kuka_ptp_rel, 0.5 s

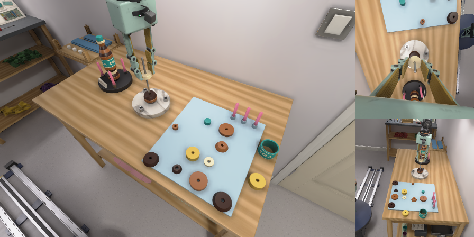R joints -10 36 104 0 41 -65, 772 128 186, -1 0 -100, -97 26 1, 45. Torso joints 151. Camera 365 -294 567, 53 36 -76, 53 -85 -3

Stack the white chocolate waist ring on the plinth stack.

PTP_REL {A1 -0.01, A2 5.27, A3 1.97, A4 -0.19, A5 -7.44, A6 0.15}
GRIP(39.7)
